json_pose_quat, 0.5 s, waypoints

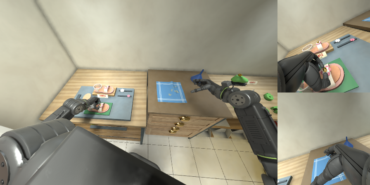R 579 -105 281, 3 84 -55, 100 -6 -5, 81, tips 13 -10 103, 18 89 104, 3 90 105, -11 90 102, -24 88 86. L 322 430 89, 14 -24 -96, -88 -48 -1, 8, tips 14 -25 91, 15 -54 91, 6 -37 62, -8 -34 56, -18 -33 50. Base. Camera 121 32 666, 57 26 -78, 41 -91 0
{"right": {"position": [0.579, -0.105, 0.281], "rotation": [0.341, -0.647, -0.595, -0.333], "gripper": 0.081, "thumb": [0.013, -0.010, 0.103], "index": [0.018, 0.089, 0.104], "middle": [0.003, 0.090, 0.105], "ring": [-0.011, 0.090, 0.102], "little": [-0.024, 0.088, 0.086]}, "left": {"position": [0.322, 0.430, 0.089], "rotation": [0.068, 0.853, -0.504, 0.122], "gripper": 0.008, "thumb": [0.014, -0.025, 0.091], "index": [0.015, -0.054, 0.091], "middle": [0.006, -0.037, 0.062], "ring": [-0.008, -0.034, 0.056], "little": [-0.018, -0.033, 0.050]}, "base": [0.000, 0.000, 0.000]}

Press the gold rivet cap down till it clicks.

{"left": {"position": [0.318, 0.428, 0.085], "rotation": [0.068, 0.852, -0.504, 0.122], "index": [0.014, -0.054, 0.091], "ring": [-0.008, -0.033, 0.056]}}
